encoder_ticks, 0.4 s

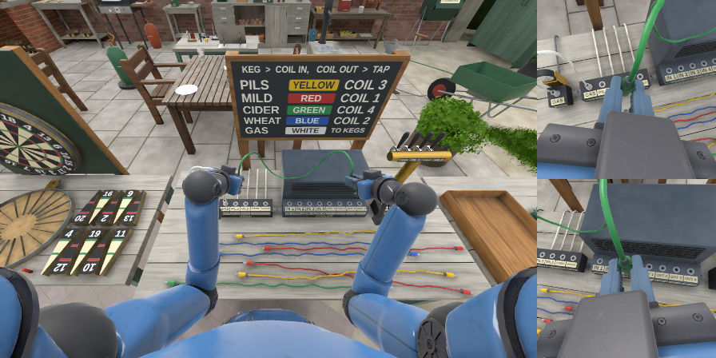R joints 22 9 142 29 -104 -19, 508 -276 386, 75 21 -62, 28 -96 2, 15. L joints -14 12 141 1 -107 -8, 516 105 384, 69 -19 -70, -35 -93 -9, 15. Torso joints 796. Base. Head 0 50. Camera 106 0 877, 64 0 -77, 0 -100 0
2301,2149,3660,2383,867,1829,15,1893,2189,3651,2063,825,1958,15,796,0,0,2048,2047,2622

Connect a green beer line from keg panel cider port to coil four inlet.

2221,2192,3567,2322,947,1860,0,1829,2202,3553,2008,988,2075,0,795,0,0,2048,2048,2622
